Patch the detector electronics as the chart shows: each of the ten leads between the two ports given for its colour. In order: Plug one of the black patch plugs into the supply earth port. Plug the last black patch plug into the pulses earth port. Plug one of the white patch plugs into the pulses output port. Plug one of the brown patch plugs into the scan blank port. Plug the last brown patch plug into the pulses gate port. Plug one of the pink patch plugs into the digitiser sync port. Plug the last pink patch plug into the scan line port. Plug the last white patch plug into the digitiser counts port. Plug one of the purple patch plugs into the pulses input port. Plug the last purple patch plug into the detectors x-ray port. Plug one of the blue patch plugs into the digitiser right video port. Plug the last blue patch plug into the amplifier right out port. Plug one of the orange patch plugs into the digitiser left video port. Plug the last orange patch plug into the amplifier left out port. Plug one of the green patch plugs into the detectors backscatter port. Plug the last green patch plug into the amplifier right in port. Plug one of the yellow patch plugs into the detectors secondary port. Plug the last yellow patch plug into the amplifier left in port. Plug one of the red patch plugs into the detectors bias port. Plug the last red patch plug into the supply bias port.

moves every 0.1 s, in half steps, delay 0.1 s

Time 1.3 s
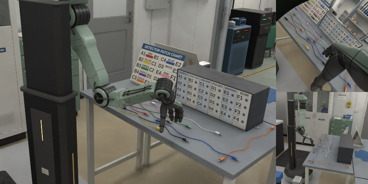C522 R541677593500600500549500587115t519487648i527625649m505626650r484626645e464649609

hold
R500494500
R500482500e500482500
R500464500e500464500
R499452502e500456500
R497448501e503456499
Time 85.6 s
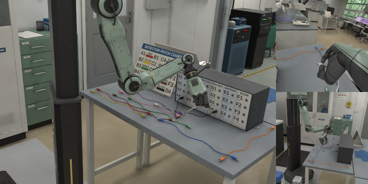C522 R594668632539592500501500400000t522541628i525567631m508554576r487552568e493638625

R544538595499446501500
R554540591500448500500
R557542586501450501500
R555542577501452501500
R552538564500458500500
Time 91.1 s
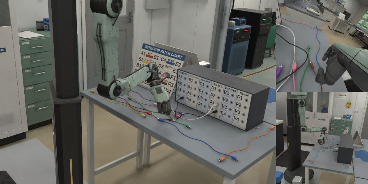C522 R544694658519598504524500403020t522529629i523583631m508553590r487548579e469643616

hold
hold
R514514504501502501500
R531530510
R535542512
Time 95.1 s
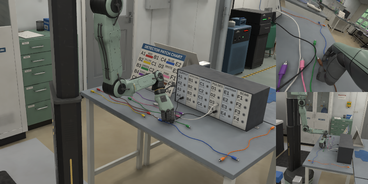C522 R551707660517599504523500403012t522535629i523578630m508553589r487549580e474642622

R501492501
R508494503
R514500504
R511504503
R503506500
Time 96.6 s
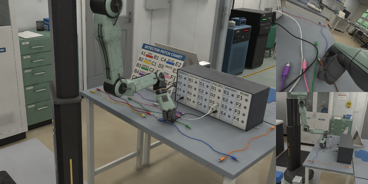C522 R553707661517599504523500403006t522537629i524573631m508553589r487549580e475642623

hold
Ri501497499m500500496r500500496
Rt500502500i500497500m500500496r500500497
Rt500502500m500500496r500500497
Rt500503499i500497499m500500496r500500497
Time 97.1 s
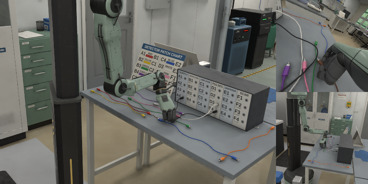C522 R553707661517599504523500403003t522539628i524570630m508553583r487549574e475642623

Rt500504499i500497499m500500496r500501497
Rt500502500i500498500m500500499r500500499
Rt500499500i500501500m500500502r500500502
hold
Rt500498500
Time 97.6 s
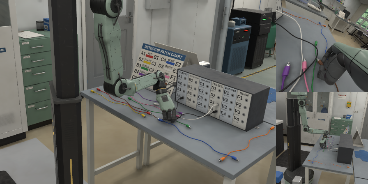C522 R553707661517599504523500403003t522539628i524571630m508553581r487549573e475642624

Rt500498500i500501500
Rt500498500i499502500
Rt500495501i499506500m500500501
Rt500494501i499508500m500500504r500499503
Rt500496501m500499506r500499504
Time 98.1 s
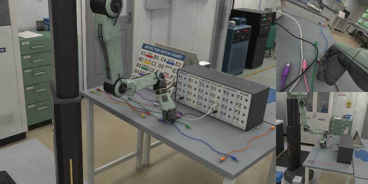C522 R553707661517599504523500403010t522535628i524575630m508553582r487549574e475642623

Rt500499500r500500504
R503498500500508497500m500500504r500500503
R503494500502518490500
R504492502501526486500
R504496502501528486500
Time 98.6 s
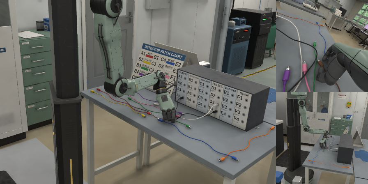C522 R553706661522598503514500401014t522533628i523580630m508552589r487548579e476642624

R504500502501528486500
R504502502499528484500
R504504502499520487500
R500508500
R499508499500502500500
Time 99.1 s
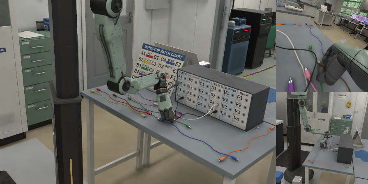C522 R555707661534594497491500400014t522533628i523580630m508553589r487548579e479640629

hold
hold
Rt500501500i500499500
Rt500505500i500495500
hold
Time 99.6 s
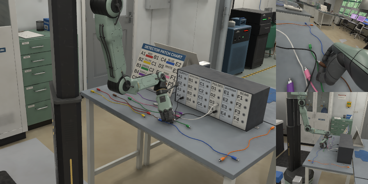C522 R555707661534594497490500400013t522533628i523579630m508553589r487548579e480640629

Ri500495500
Ri500495500
Rt500501500i500495500
Rt500502500i500495500
Rt500502500i500495500
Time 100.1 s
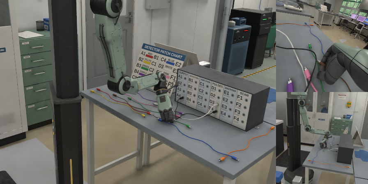C522 R555707661534594497490500400005t522538628i524571631m508553589r487548579e480640629

Rt500499500i500499500
Rt501502499i501497498m500500498r500500499
Rt501505497i501495496m500499496r500500496
Rt501507497i501494496
Rt501508497i501493497m500500496r500500496
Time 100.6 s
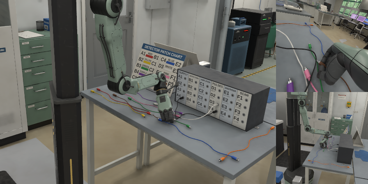C522 R555707661534594497490500400002t522539628i525568629m508552587r487548577e480640629

Rm500500496r500500497
Rm500500496r500500497
Rt501507498i501493498m500500496r500501497
Ri501493497m500500496r500501497
R500496500t501508497m500500496r500501497
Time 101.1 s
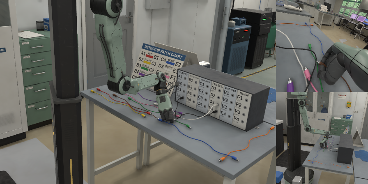C522 R555707661534594497490500400001t522540628i525568630m509552580r487549572e480640629

R501476499
R506452498500496500500t502508497i501492497m500501498r500501498
R523428490500488500500
R544414480499480501500
R568420469499476501500m500501499r499502499
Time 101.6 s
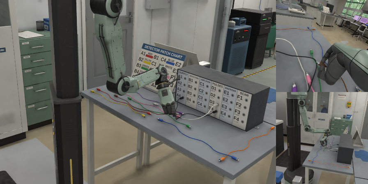C522 R558695659534594499497500400001t521540628i524567631m508553577r487550569e479641627

R587434463500472500500
R599448458500470500500
R605458455499470501500
R607468455499472499500
R609476457499472499500
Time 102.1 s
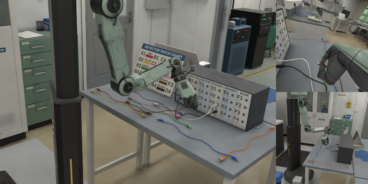C522 R584679649530595508524501403001t521540628i524567631m508554576r486552568e484640625

R610484455499470499500
R612490457499470499500
R613496458499470499500
R614502460500470497500
R613512464500470497500
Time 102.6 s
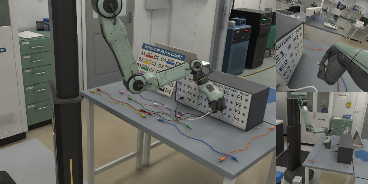C522 R617677637525595517553501415001t521540628i524567631m508554576r486552568e503635624

R611522471499470499500
R596530484499474499500
R575536497500480497500
R548532506500486497500
R525520510
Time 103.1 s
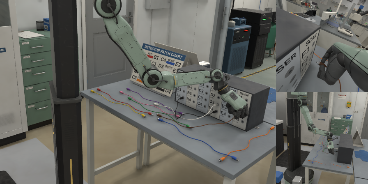C522 R640685634520596521570501429001t521540628i524567631m508554576r486552568e520626623

R511508509
R502504506
hold
hold
hold
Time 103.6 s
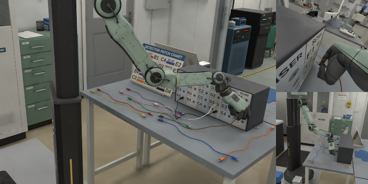C522 R642686635521595521570500429001t521540628i524567631m508554576r486552568e522625624

R501498504501510499500t504510496i502491494
R504498507500518497500t504515494i503486491m500500501
R505498509500514497500t504516493
R507500507i503485491
R507500507i502484490m500500499
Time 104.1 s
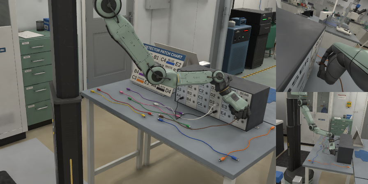C522 R643686636525595520564499423000t522542628i526567631m508554577r486552568e523624626

R507500505t504515493
R504500504
R505498506
R505498506
R505498506
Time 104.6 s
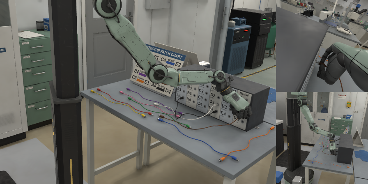C522 R644686637524595519563500423000t522542628i527567631m508554576r486552568e525622627

R505498506
R507496505
R508496506
R508498509
R508498509
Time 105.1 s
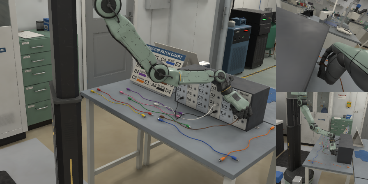C522 R645686638524595519563500423000t521542628i527567631m508554576r486552568e526621627

R509496510
R511496512
R512496513
R513496515
R515496516
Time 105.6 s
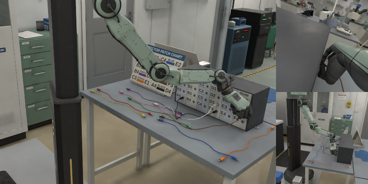C522 R646686638524595519563500423000t520542628i527567631m508554576r486552568e527620627

R515496516t507515493
R513496515
R513496515500498500500
Rt503515493
hold
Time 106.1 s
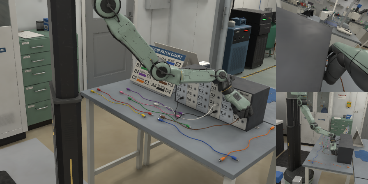C522 R646686639524595519563500423000t521542628i527567631m508554576r486552568e529619628

hold
R505498506t504512495i501488493
R500496500t502504499i500496498
R495486497500496500500t501500500i499500500
R486474496500490500500t500499500i499500500
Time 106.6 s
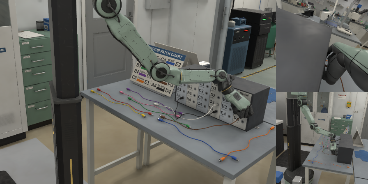C522 R646685639524595520564500423000t520542628i527568632m508554576r486552568e528620628

R465470499501482501500t500498499i500500499
R443476499503474500500t500497500i500502499m500500501r500499501
R429486504504468499500t501494500i499507499m500499507r500498505
R417496512504464502500t502492502i498510500r501497508
R408502517504460502500t502493502i498509500m500500507r501497508
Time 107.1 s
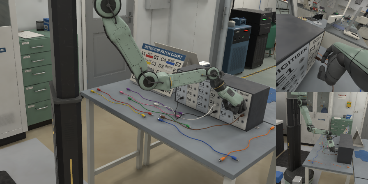C522 R632679640519595526579501439006t520537628i526572630m508553580r486550571e513630622

R398506521504458502500t501497500i498505500m499500507r500499506
R390510523505456503500m499500506r500500504
R387512523505458503500t500501499m500500505
R388514525505458503500m500500502
R388516527505458503500r500500501
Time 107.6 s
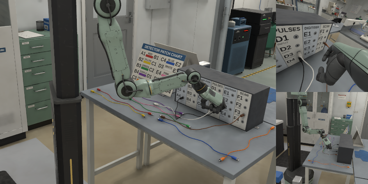C522 R603681646506594534597503474013t522533628i523579630m508553589r487549579e488640616

R389518526507458505500
R389520526505458506500
R389520526504458504500
R389522529504456504500
R392524529504456507500
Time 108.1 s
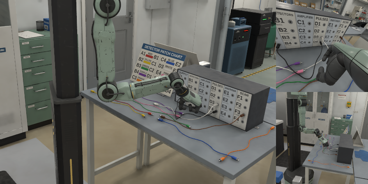C522 R572686653489593536599506514013t522534628i523579630m508553589r487549580e466643612

R398526529504456507500
R410528529502458506500
R433532524502464506500
R458528519502476506500
R482516510503488503500
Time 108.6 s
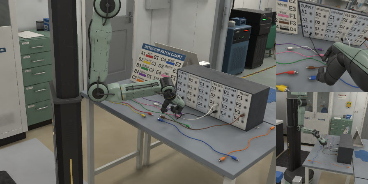C522 R548693660473591530587510549013t522534628i523579630m508553589r487549580e455642610

hold
R500500500
hold
R496504504
R491512514500498500500
R486520523499496501500
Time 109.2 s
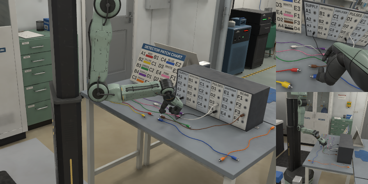C522 R546695661471591530585510551013t522534628i523579630m508553589r487549580e454642610

R481528530499496501500
R480534529500496500500
R485538519
R492534509
R498526504
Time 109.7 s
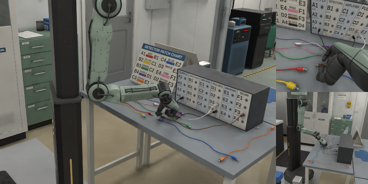C522 R541703668469591528583511554013t522534628i523579630m508553589r487549580e454642608

R501516501
R500506500
hold
Rt500502500i500498500
Rt500505500i500495500
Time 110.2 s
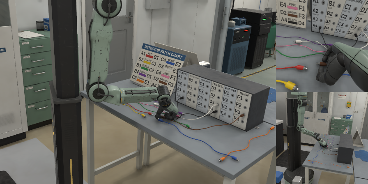C522 R541707669470591529583511554013t522534628i523579630m508553589r487549580e454642608

hold
Ri501495500
Ri501495500
Rt500501500i501495500
Rt500502500i500495500
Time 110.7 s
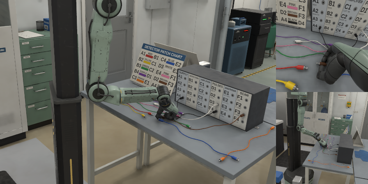C522 R541707669470591529583511554005t522539628i524573630m508553589r487549580e454642608

Rt500502500i500495500
Rt500504500i500495500
Rt500501499i500499499
Rt501504497i501496497m500500497r500500497
Rt501507496i502494496m500500496r500500496
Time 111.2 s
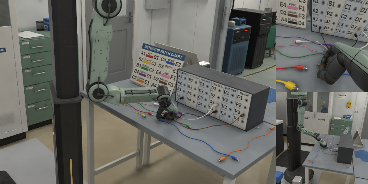C522 R541707669470591529583511554001t522540629i524568631m508553589r487549580e454642608

hold
Rt500508497i501492496m500500496r500500497
Rt500506498i500494497m500500496r500500497
Rt499503499i500497499m500500496r500500497
Rm500500496r500501497
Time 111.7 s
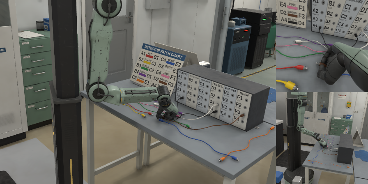C522 R541707669470591529583511554000t523541628i525567630m508553583r487549574e454642608

R503492500500502500500m500500496r500501497
R508470503500506500500m500501497r500501497
R526452509501516499500
R554446516500530497500
R580448520500540497500t500504499i500495498r500501499
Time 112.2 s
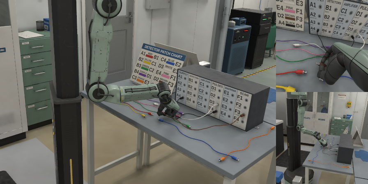C522 R544701670472591531587510549001t522541628i525568631m508554578r486550570e454642608

R592454520500544497500t501505498i501495497m500500499r500501498
R598460517500546497500t501506498i501494497r500501498
R596464511499548496500i501493496r500501499
R596464506498550494500t500507497m500500499
R595466498498552494500t500508497i501492496
